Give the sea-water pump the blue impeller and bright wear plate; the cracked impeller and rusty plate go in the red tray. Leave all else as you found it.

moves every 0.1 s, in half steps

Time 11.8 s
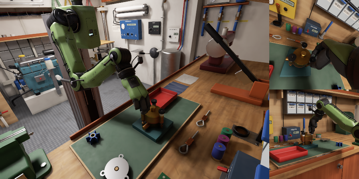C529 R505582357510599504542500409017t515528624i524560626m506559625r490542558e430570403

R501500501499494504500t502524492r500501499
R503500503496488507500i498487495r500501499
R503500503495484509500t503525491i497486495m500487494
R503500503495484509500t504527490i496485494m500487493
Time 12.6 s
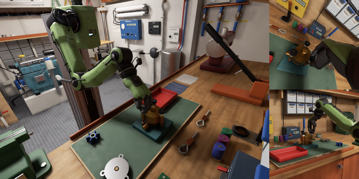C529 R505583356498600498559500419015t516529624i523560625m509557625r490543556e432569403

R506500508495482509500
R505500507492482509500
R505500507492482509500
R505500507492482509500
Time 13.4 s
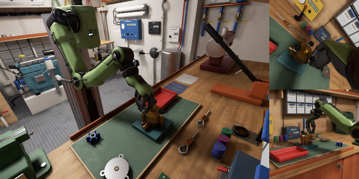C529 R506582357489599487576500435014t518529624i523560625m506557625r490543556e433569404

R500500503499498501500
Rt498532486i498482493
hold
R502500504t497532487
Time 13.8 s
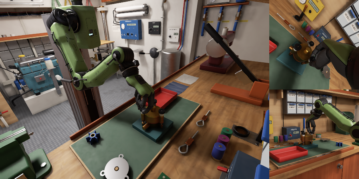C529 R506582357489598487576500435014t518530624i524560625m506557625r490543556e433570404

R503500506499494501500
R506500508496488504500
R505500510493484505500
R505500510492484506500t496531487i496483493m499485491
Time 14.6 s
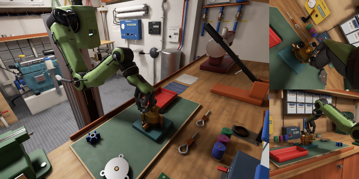C529 R506583358486596476586500449013t518531624i523560625m503557625r490543556e433571405

R503500506494490503500
Rt493529488m502484491
hold
hold
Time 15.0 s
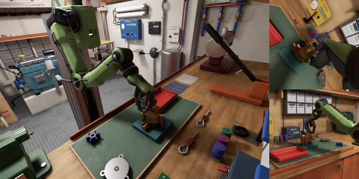C529 R506583358486595474588500452013t518531624i523561625m503557625r490543556e432571406

R503500506496492502500
R503500508492486503500t492529487
R503500508490484505500
R503500508490484505500t491529488m502483490
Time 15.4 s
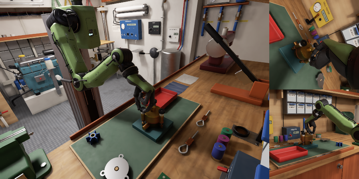C529 R506583358486594468591500459013t518531624i523561625m503557626r490543556e432572406

R503500508490486505500
R502498507492486503500
Rt491528488i497481493m505482488
R503498503
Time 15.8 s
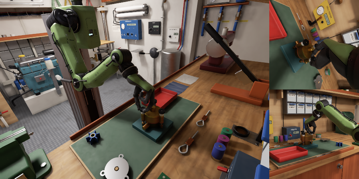C529 R506583358487592463594500465013t516531624i523561626m502558626r490543556e431573407

hold
hold
Rt490528487m501481488
R500498503500500500500
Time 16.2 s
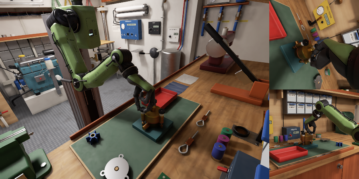C529 R506583358487592463594500465014t512530624i523559626m505559626r490543556e431572407

hold
R499498501t496529488i498484494m500481489
Rt501529489i498486494
Rt506529489i498489495
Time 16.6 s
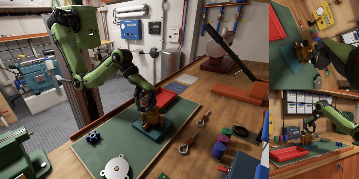C529 R507582358488592463594499465002t500539619i524553624m510559626r490543556e431573407

Rt512528491i497492496m496481490
Rt517521492i496487495m495480491
hold
Rt517519493i497489495m497482491
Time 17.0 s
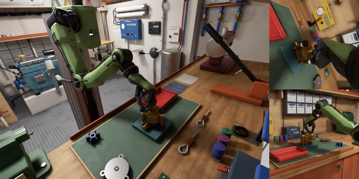C529 R507582358487592463594499466000t501542619i524554624m507558627r490543556e431572407

Rt515507499i499498498m499492495r500499503
Rt513491504i501509501m500505498r500497507
Rt511484505i500513501m501510499r500499506
Rt513482505i499512501m500510499r500499506
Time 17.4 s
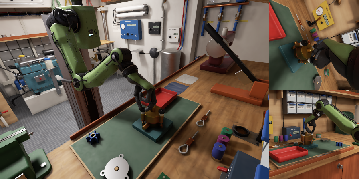C529 R506581358487592462594499466013t507537621i525565625m507565625r490541563e431572407

Rt513481504i499507500m500506500
Rt514482503i499502500
Rt513484502i500499500m500499500r500500501
R500504497506508497500t500499500
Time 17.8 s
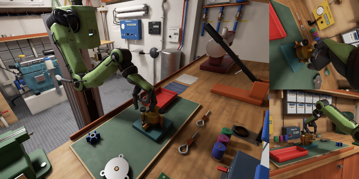C529 R506582358487592463594499465035t521518625i523568625m507569625r490540566e431572407

R500502494518528492500t495506499
R501500490528544487500
R499498489529552483500t497504500
R497498492527556479500
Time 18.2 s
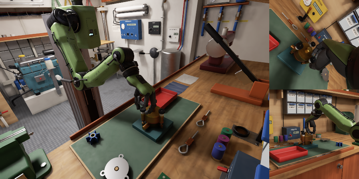C529 R506583357488598485578500437029t515524624i524568625m507568625r490540566e433570405

R495496493526556475500
R494498495524556473500t500501500
R493500496520554472500
R494500497516542477500
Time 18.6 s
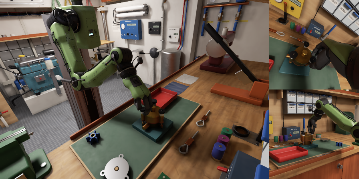C529 R505583357506600503548500412028t515525624i524568625m507568625r490540566e431570403

R497500497506522487500
R499500499
hold
R500500500500500500500
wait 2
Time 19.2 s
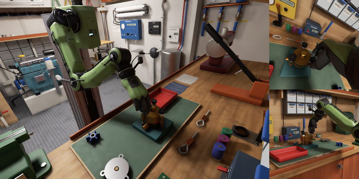C529 R505582357510599504542500409028t515525624i524568625m507568625r490540566e430570403

Rt500505500i500495500m500496500
hold
Rt499500500i500494500m500495500
Rt500499500i500494500m500495500
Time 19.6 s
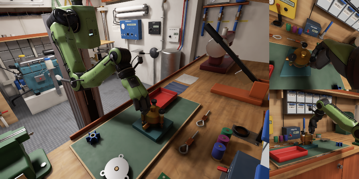C529 R505582357510599504543500410021t515527625i524562626m507563625r490540566e430570403

R500500500i500494500m500495500
Ri500499499m500495500
Rm500495500
Rt500506499i499495499m500499499
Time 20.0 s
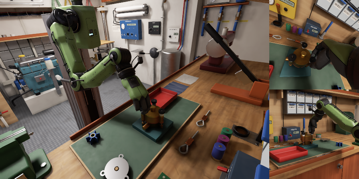C529 R505582357510599504543500410020t515526625i524561625m507559626r490540566e430570403

Rt501511498i499493499m499497498r500500498
Rt501514497i498491498m499495497r500500497
Rt501509498i499494498m500496498r500500497
Ri499493498r500500497
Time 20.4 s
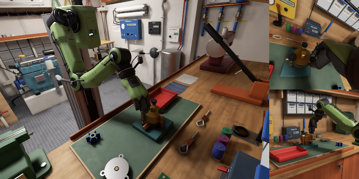C529 R505582357510599504543500410017t515528625i524560626m506560625r490540563e430570403

Rt501508498r500500497
Rr500500497
hold
Rt502513496i498491497m499494498r500501498
R500500503t502521493i497487495m499491496r500501498
R500500503500496503500t503524492i496486495m499490495r500501498
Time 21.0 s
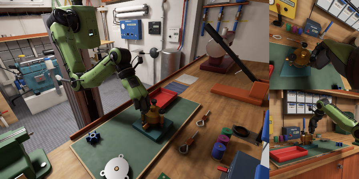C529 R505582357510599504543500410016t515529624i525559626m506559625r490541558e430570403

R501500501497492506500r500501498
R501500501495486509500t504526491i497484494m500488495
R501500501495484509500t504525491m500489495r500501499
R503500503495484509500t503523492i497485494m500490495r500501499
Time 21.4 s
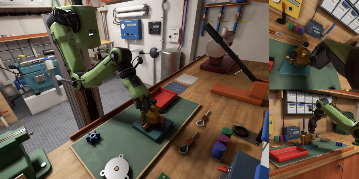C529 R505583357504600502550500414015t515529624i525559626m506559625r490542556e431570403

R503498503495484509500
R503498503495484509500
R503500503493482510500m499491496
R502500504493482510500t501526490i497484493m499490495
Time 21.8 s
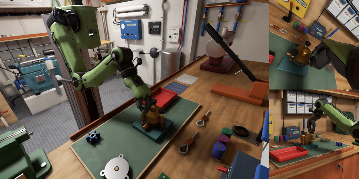C529 R506583357497600498560500420015t516529624i524559626m506559625r490543556e432569403

R502500504493482507500t501523492i497486494m499491496
R503500503493484507500t501524492i496485494m500490496
R500498503492482509500t502523492
R500500503492482509500t502522492
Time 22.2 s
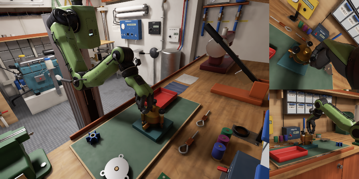C529 R506582357492599492570500428015t515529624i524559626m506559626r490543556e433569404

R500500503492482509500
R500500503495486506500t501522492m500491495
Rt501524492i498484494m500490495
Rt501523492
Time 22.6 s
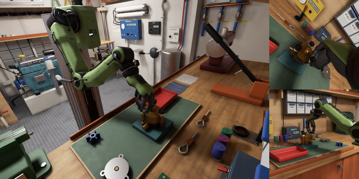C529 R506582357489599487576500435015t515529624i524559625m506559626r490543556e433570404

Rt501524492
Rt502527490i496484494m499488494
Rt503530488i495482493m499486493
R499500501497496503500t504532487i495482492m499485492
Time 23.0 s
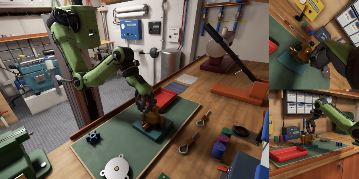C529 R506583357489599487576500435014t514529624i525558625m507559626r490543556e433570404

R499500501493490505500
R500500503492486506500i496481492
R500500503492484506500
R500500503492484506500
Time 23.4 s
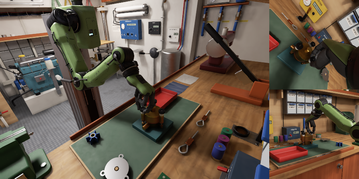C529 R506583357487597481582500442014t514529624i526557625m508559625r490543556e433570405

R500500503492486506500
R500500503492486506500
R499500504492486506500
R499500501493490505500t505525491i495487494m498489494
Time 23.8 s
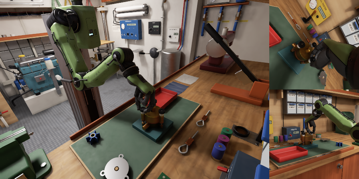C529 R506583358486596474587500451014t514529624i526557625m508559626r490543556e433571406

R499500501t505526490i495486494
R499498501499498501500t506530488i495484493m498487493
Rt505523492i496487495m499490495
Rt506527490i495485494m500488494
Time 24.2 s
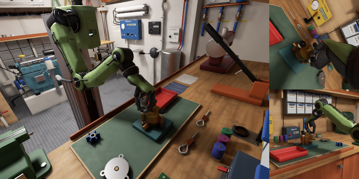C529 R506583358486595473589500454014t514529624i526557625m506560626r490543556e432571406

R499498499497498500500t506525491
R499500499493492502500t505523492i496486494m500490495
R497500500490488505500
R497500500490486505500
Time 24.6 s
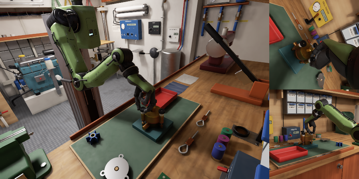C529 R506582358486594469591499458015t515529624i525558625m507560626r490543556e432572406

R497500500490486505500
R499500501490488505500
R499500501494490503500
hold
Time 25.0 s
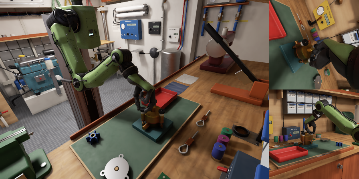C529 R506582358487591462594500466015t517529624i525559625m507560626r490543556e431572407

R499500499
hold
Rt502522493
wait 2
R497500497
R497500497499500501500
hold
Rt502526490i496483493m499489494
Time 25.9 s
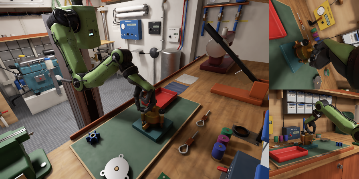C529 R506582358486591462594500467015t516529624i525559625m507559626r490543556e431572407

Rt502529489i495482493m499487494
Rt501522493i496486495m499491496
Rt500506499i500496499m500497499
R497500497t500499500i501500500m501501500
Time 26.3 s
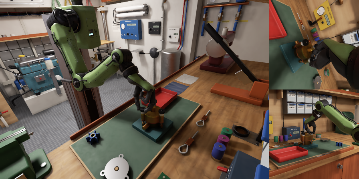C529 R506582358486591462594500467017t516528624i525560626m506560626r490543556e431572407

Rt500498500i501502500m501502500
Rt500497499i500503499m500503499
Rt500496500i500504499m500505499
Rt499496500i499508500m500508499r500498505
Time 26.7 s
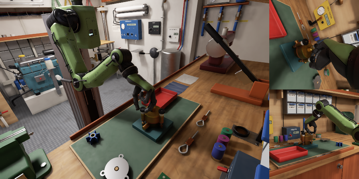C529 R506582358486591461594500467024t516524624i525563625m507565625r490543556e431572407

Rt499500500i499508500m500505500r500497506
R501494499t499501500i499507500r500498507
R500474500i500505500r500499505
R503452500499502499500i500502501r500500504
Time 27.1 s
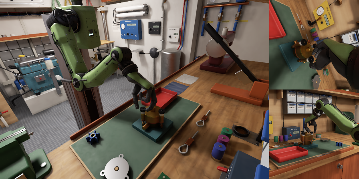C529 R506579357486591461594500466030t515525624i524571625m507569625r490540564e431572406

R514454496505510491500i500498501
R524470492512520487500i500497500
R532488489519526485500
R536498487520528483500
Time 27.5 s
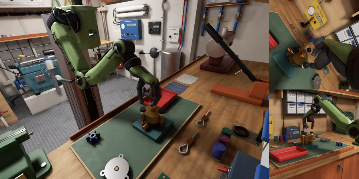C529 R511574356490596472588496453029t515525624i524569625m507569625r490540566e437568404

R535504488520528483500
R533504490521528486500
R533504490521528486500
R535504488521528486500
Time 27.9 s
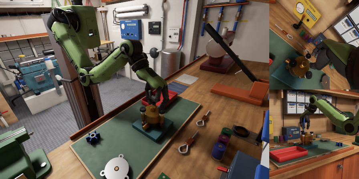C529 R518575354496599489576496435029t515525624i524569625m507569625r490540566e443563403

R533506487521526489500
R529504489518524492500
R518502495513514495500
hold
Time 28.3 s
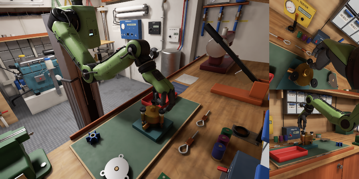C529 R524576353500600500566500425029t515525624i524569625m507569625r490540566e448559402

hold
R497500500499500499500
R499500499
R499500499500500500500
R500500500
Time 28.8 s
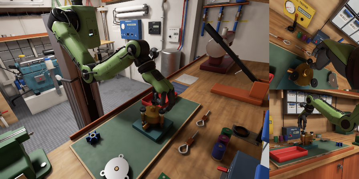C529 R523576353500600500566500425029t515525624i524569625m507569625r490540566e448559402

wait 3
R501500501
hold
hold
R500502500501502499500
R500510500505512494500
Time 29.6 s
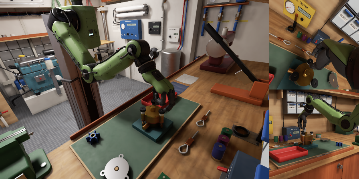C529 R524576353501600501565500424029t515525624i524569625m507569625r490540566e448559402

R499520499508520488500
R497528497508520488500
R497532497507514493500
R499524499504508496500
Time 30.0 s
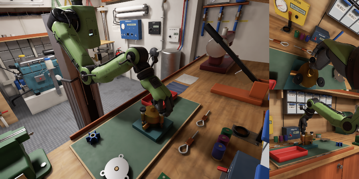C529 R524582353508600506555500417029t515525624i524569625m507569625r490540566e446561402

hold
hold
hold
Rt500504500i500497500m500495500
Ri500496500
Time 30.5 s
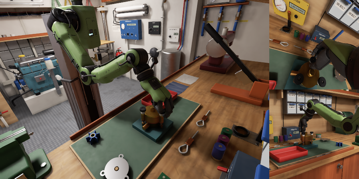C529 R524582353509599506555500416029t515525624i524569625m507568625r490540566e445562403

Rt500504500i500496500m500494500
Rt500499500i500496500m500494500
Ri500496500m500494500
Ri500496500m500499499
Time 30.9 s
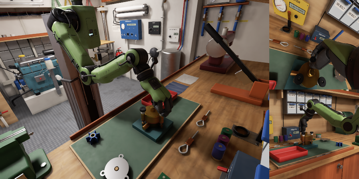C529 R524582353509599506555500416021t515526624i524563625m507561626r490540566e445562403

R500500503i500495500
Rt500501500i500499500m499498499
Rt500506499i500498499m499495499
Rt500510498i499496498m499493498r500500497
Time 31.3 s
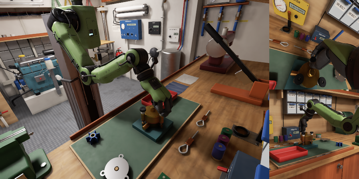C529 R524582353509599506555500416019t515527624i524561625m506561626r490540566e445562403

Rt501512497i499495498m500492497
Rr500500497
Rt501507499i499497499m500494498r500500497
Ri499496499
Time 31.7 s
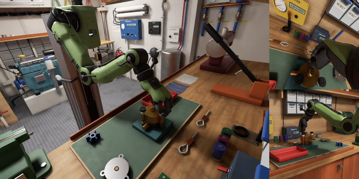C529 R524582353509599506555500416018t515528624i524561625m506561626r490540561e445562403

Rt501508498m500493497r500500497
Rt501513496i499493498m500491496r500501497
Rt502523492i498488496m499486494
R501500501t503531487i497484494m498482491r500501498
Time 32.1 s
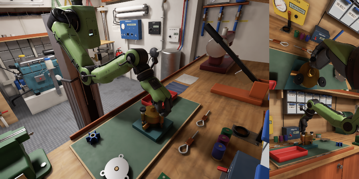C529 R524583353509599506555500416016t515529624i524560625m506560626r490541558e445562403

R501500501497494503500t503528489i498486495m499484492r500501498
R501498501495488506500t504529488i498486494m500483491
R501498501495484509500t505530487i498486494r500501499
R503498503493484510500
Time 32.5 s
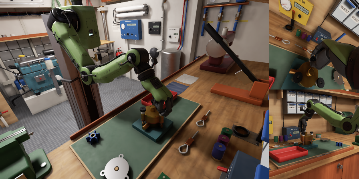C529 R524583353503600503562500421015t516530624i524559625m506560625r490543556e446561403

R503498503492484509500t503523491i497489496m499486493r500501499
R504498504493484507500t502524491
R503498503493484507500t502527489i497487495m499484492
R503498503493484507500t502530487i498485494m499483491
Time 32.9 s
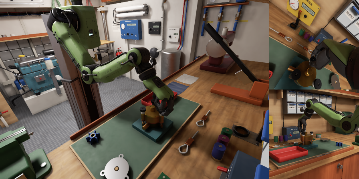C529 R524583353498600498571500429015t517530624i523560625m506559625r490543555e447561403

R504498504490482508500
R503498506490482508500t500527490i498487495m499486493
R503498506492482506500t500530488i497486495m500484492
R504498504492484506500
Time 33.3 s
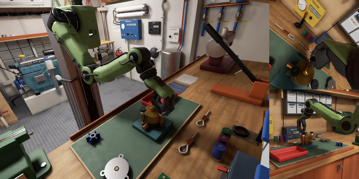C529 R524583353493599491579500438014t519530624i525559625m507559625r490543555e447561404

R503498506492484506500t499530488
R505500507492484506500m497484491
R505500507493488505500
Rt495530487
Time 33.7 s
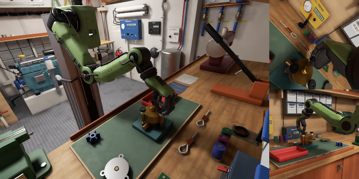C529 R524582353491598485584500446013t521530624i525560625m506558625r490543555e447561404

hold
hold
R503500506497494503500t494529488
R505500507494488503500
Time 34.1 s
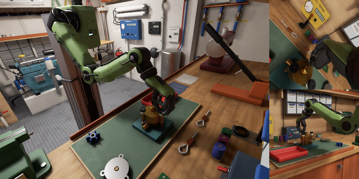C529 R524583353490598484585500448013t520530623i524560625m506558625r490543555e447561404

R505500507493486505500
R505500507490486505500
R505500507490484505500
R503500508490484505500t492529488
